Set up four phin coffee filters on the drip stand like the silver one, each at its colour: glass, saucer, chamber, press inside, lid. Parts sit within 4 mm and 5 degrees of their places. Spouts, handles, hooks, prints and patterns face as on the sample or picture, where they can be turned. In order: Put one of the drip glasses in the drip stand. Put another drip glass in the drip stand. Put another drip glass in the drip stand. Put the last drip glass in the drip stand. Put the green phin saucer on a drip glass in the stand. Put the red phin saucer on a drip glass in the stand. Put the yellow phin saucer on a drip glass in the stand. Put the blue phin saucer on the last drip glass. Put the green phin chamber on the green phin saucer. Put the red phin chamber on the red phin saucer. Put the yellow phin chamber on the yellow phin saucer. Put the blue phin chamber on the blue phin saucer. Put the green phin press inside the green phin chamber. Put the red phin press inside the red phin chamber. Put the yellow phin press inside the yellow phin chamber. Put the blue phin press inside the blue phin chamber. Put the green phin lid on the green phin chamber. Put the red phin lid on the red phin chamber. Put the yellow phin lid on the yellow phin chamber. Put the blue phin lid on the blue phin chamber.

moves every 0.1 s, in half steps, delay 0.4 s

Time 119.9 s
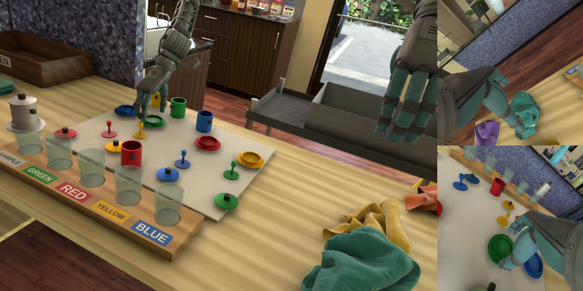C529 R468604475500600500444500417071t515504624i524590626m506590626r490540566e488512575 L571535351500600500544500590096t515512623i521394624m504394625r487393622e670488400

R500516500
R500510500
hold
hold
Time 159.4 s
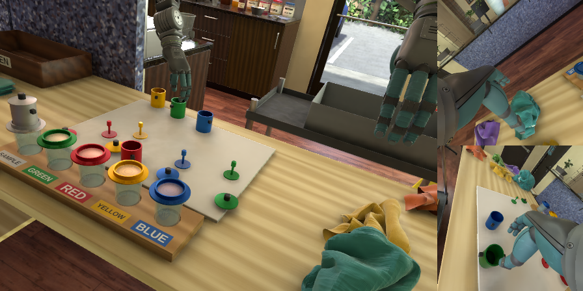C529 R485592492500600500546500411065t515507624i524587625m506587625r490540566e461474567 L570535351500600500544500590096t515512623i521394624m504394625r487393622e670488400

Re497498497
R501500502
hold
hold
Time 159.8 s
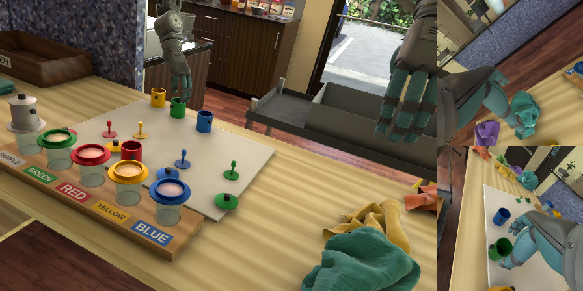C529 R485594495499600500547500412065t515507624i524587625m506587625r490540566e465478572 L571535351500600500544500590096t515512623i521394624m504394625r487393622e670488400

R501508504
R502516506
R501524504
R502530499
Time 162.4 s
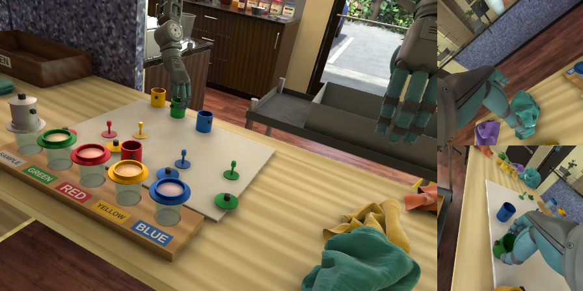C529 R486602496500600500547500412044t515517624i524576625m506576625r490540563e469485575 L571535351500600500544500590096t515512623i521394624m504394625r487393622e670488400

R459470431500524500500r500501497e477492463
R458476430500526500500e503522495
R460478429499528498500e521550514
R456478424500530500500r500501498e531568517
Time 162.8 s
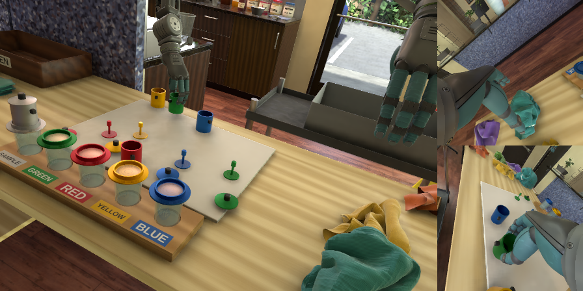C529 R482595490500600500541500409044t515517624i524575626m506576625r490540560e461477566 L571535351500600500544500590096t515512623i521394624m504394625r487393622e670488400

R454478423500532500500e534578508
R453478421500534500500e534584495
R454480423500534500500r500501499
R454480423501534502500
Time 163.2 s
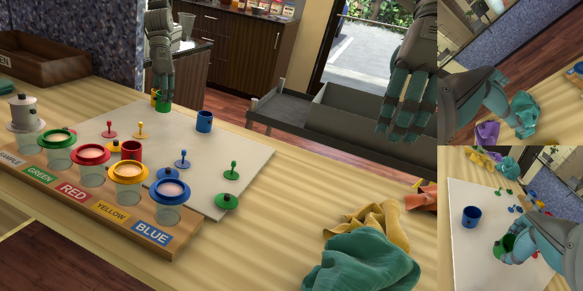C529 R473589475500600500523500403044t515517624i524575626m506576625r490541557e464486567 L571535351500600500544500590096t515512623i521394624m504394625r487393622e670488400

R455482422499534503500
R455482422498534501500
R454482425500534500500
R454482423501534502500
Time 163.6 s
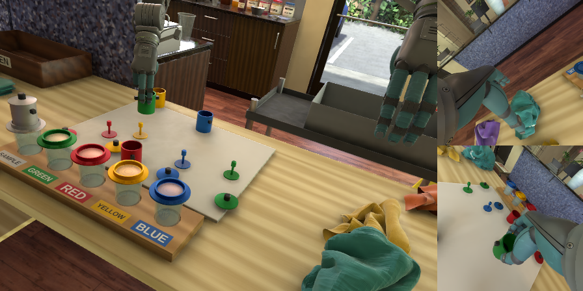C529 R463585458500600500498500400044t515517624i524575626m506576625r490542556e471503563 L571535352500600500544500590096t515512623i521394624m504394625r487393622e670488400

R455482422499532503500
R455484422499532503500
R454484423501532502500
R454484423500532500500
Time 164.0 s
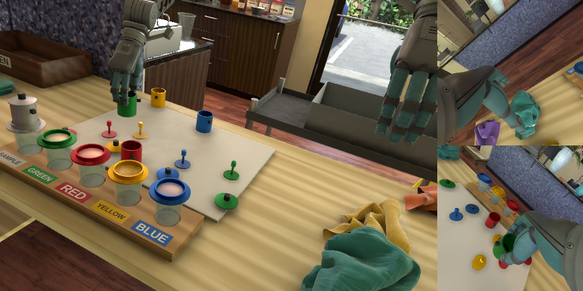C529 R453581441501600500473501404044t515517624i524575626m506576625r490543555e476517550 L571535351500600500544500590096t515512623i521394624m504394625r487393622e670488400

R454486423498530501500
R454488423499528503500
R454490423501526502500
R457492426501524502500
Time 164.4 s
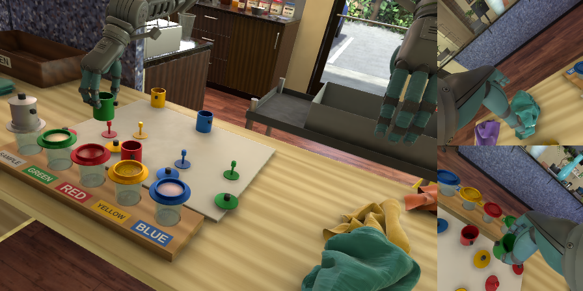C529 R443577424500600500450501413044t515517624i524575626m506576625r490543555e478524531 L571535351500600500544500590096t515512623i521394624m504394625r487393622e670488400

R463500438501520502500
R473508456499514503500
R487512479
R497512497500502500500
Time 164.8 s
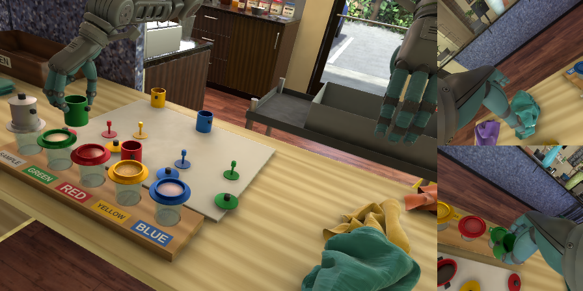C529 R433575408501600500433501426044t515517624i524575626m506576625r490543555e481524509 L571535351500600500544500590096t515512623i521394624m504394625r487393622e670488400

hold
hold
hold
hold
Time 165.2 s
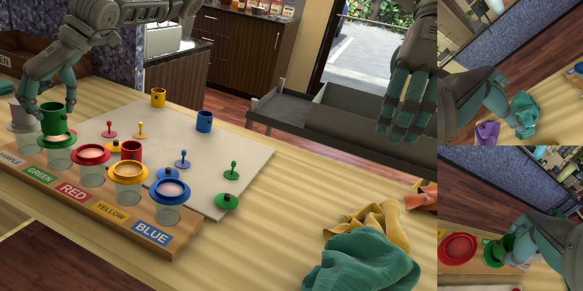C529 R429577400500600500427500432044t515517624i524575626m506576625r490543555e482521500 L571535351500600500544500590096t515512623i521394624m504394625r487393622e670488400

hold
R502504499500504500500
R506508498500506500500
R506512498500504500500
R503512501
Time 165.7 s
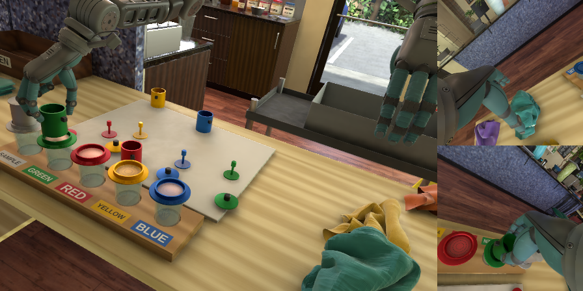C529 R429577400500600500427500432044t515517624i524575626m506576625r490543555e482522500 L571535351500600500544500590096t515512623i521394624m504394625r487393622e670488400

R501510502
R500510500
hold
R499502498
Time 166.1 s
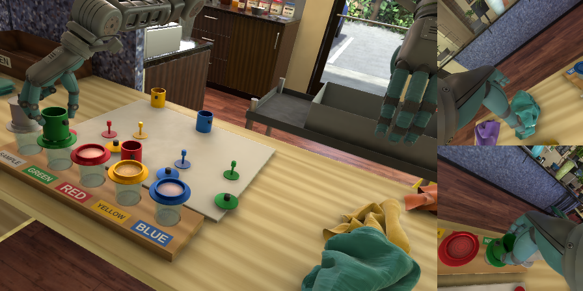C529 R430579400500600500425500434044t515517624i524575626m506576625r490543555e483522500 L571535351500600500544500590096t515512623i521394624m504394625r487393622e670488400

Rt500515498
R500502500
hold
hold
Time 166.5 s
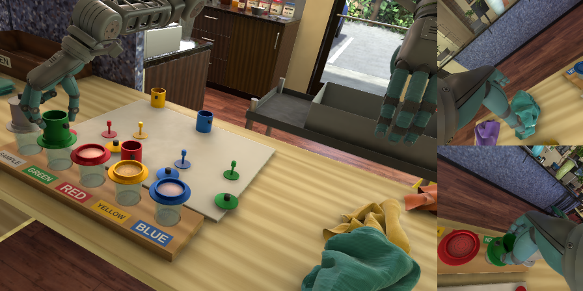C529 R430581400500600500425500434044t515517624i524575626m506576625r490543555e483522499 L571535351500600500544500590096t515512623i521394624m504394625r487393622e670488400

Rt501512498i500494499m500495499
Rt500504500i500498500m500498500
Rt500499500i500501500m500501500
Rt500497500i500503500m500503500
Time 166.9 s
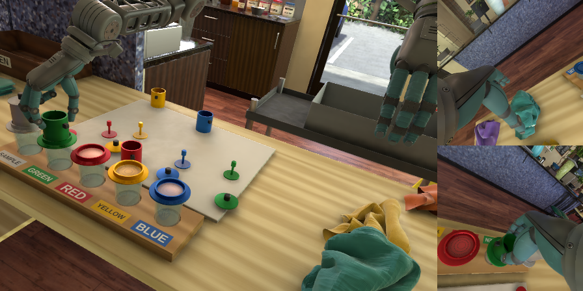C529 R430581400500600500425500434045t514516625i524575626m506576625r490543555e483522499 L571535351500600500544500590096t515512623i521394624m504394625r487393622e670488400

Rt500495500i500505500m500505500
Rt501490500i500512500m500511500r500498505
Rt501493500i500509500m500508500r500499506
Rr500500507
R500496500r500499506
R500480500
R505462503500502500500r500499503
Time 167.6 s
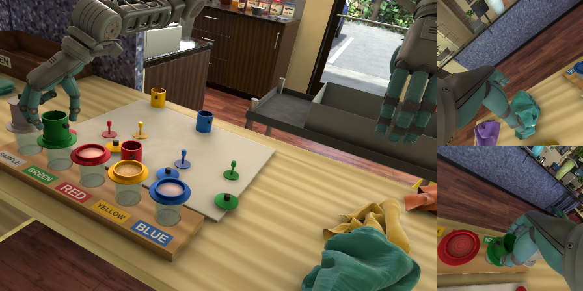C529 R430581400500600500425500434061t515508625i524584626m506584625r490541558e483522499 L571535351500600500544500590096t515512623i521394624m504394625r487393622e670488400

R527448510500506500500t500501500
R553448520500510500500
R580472533500514500500
R595500538500518500500
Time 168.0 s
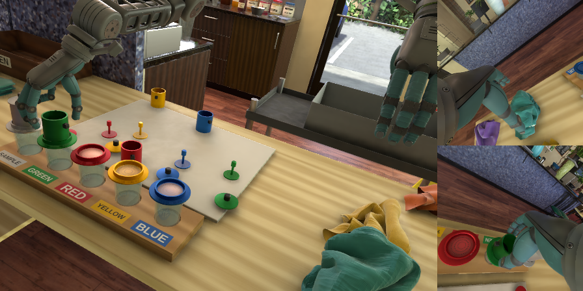C529 R430578400500600500425500434065t515506625i524587626m506587625r490540565e483522500 L571535351500600500544500590096t515512623i521394624m504394625r487393622e670488400

R599526539500520500500
R593544535500520500500e543532534
R580564531502518499500
R563578526502518499500
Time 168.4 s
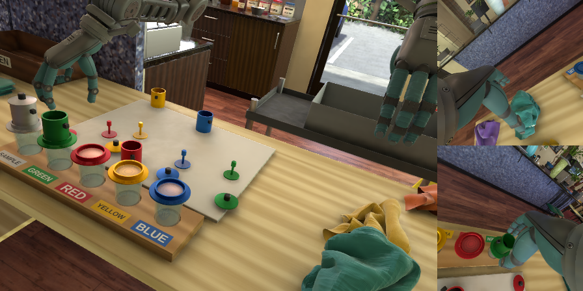C529 R443570405500600500419500441065t515507625i524587626m506587625r490540566e487529510 L571535351500600500544500590096t515512623i521394624m504394625r487393622e670488400

R543580515500514500500
R523572507500510500500
R508548504
R501526502500502500500
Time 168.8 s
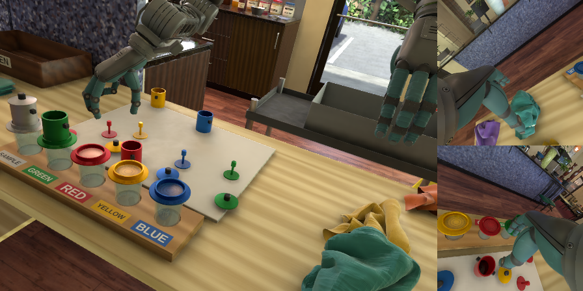C529 R461581413500600500412500453065t515507625i524587626m506587625r490540566e497535516 L571535351500600500544500590096t515512623i521394624m504394625r487393622e670488400

hold
hold
hold
hold
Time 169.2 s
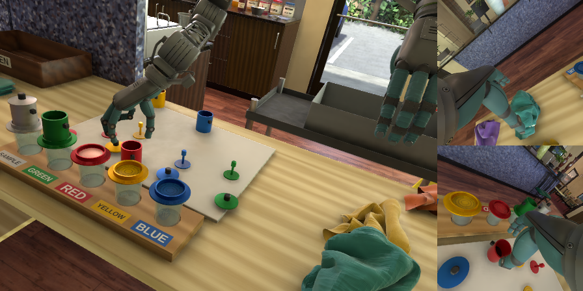C529 R466594414500600500409500459065t515507625i524587626m506587625r490540566e501537515 L571535351500600500544500590096t515512623i521394624m504394625r487393622e670488400

hold
R502508499
R504516499
R504524501
R502530499
R500528500
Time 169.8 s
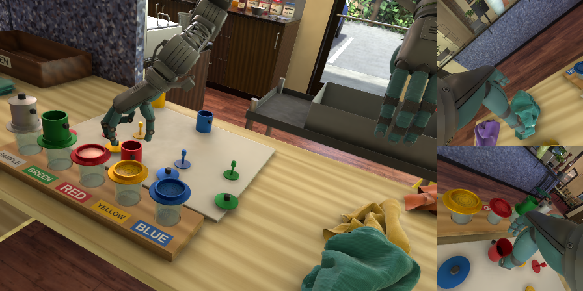C529 R466595414500600500409500459065t515507625i524587626m506587625r490540566e502537515 L571535351500600500544500590096t515512623i521394624m504394625r487393622e670488400

R500518500
R500508500
hold
hold
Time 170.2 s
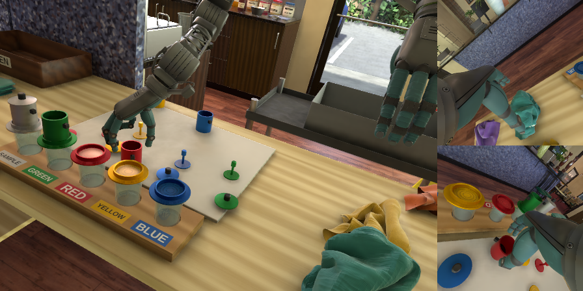C529 R466600414500600500409500459065t515507625i524587626m506587625r490540566e503537514 L571535351500600500544500590096t515512623i521394624m504394625r487393622e670488400

Rt500504500i500496500m500495500
hold
Rt500504500i500496500m500495500
Rt500504500i500495500m500495500
Rt500504500i500495500m500495500
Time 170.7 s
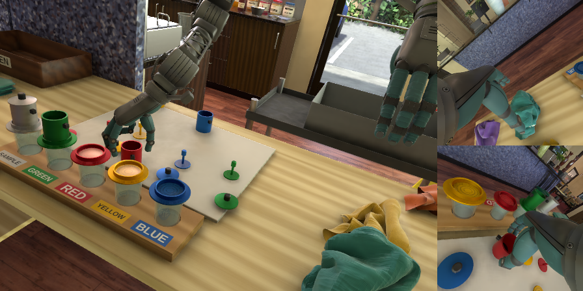C529 R466602414500600500409500459065t515507625i524587626m506587625r490540566e503537514 L571535351500600500544500590096t515512623i521394624m504394625r487393622e670488400

Rt500504500i500495500m500495500
Rt500504500i500495500m500495500
Rt500504500i500494500m500495500
Rt500499500i500494500m500500499
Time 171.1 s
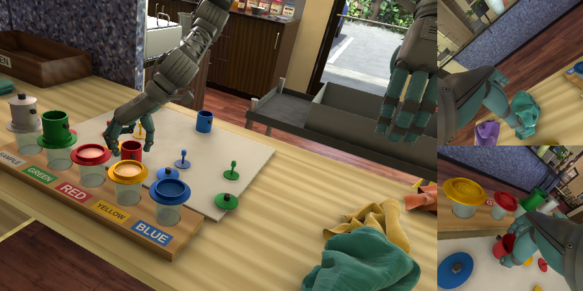C529 R466602414500600500409500459053t515512625i524581626m506580625r490540566e503537514 L571535351500600500544500590096t515512623i521394624m504394625r487393622e670488400

Rt500502500i499499500m500499500
Rt500509499i499497499m500497499r500500499
Rt501516498i499495499m500493499r500500497
R500498500t501516497i499493498m500493498
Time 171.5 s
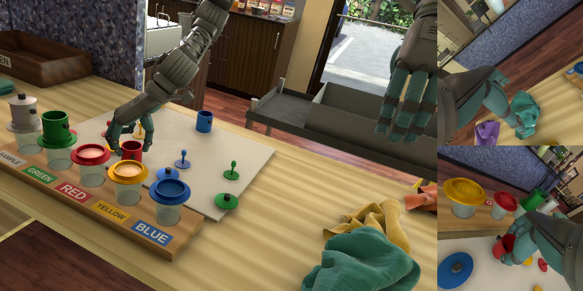C529 R466602414500600500409500459046t515514625i524574626m506575625r490540566e503537514 L571535351500600500544500590096t515512623i521394624m504394625r487393622e670488400

R500490500t501516497i499492498m500491498r500500497
R500478500500498500500r500500497
R499462498500492500500i499492499
R499448496500486500500r500500497e475492514
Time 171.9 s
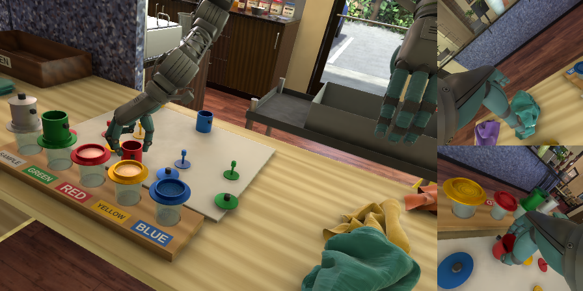C529 R466602414500600500409500459044t515516624i524574625m506575625r490540564e503537514 L571535351500600500544500590096t515512623i521394624m504394625r487393622e670488400

R493442492500480500500
R489442487500474500500r500501497
R487444481499470498500
R486448475500470500500
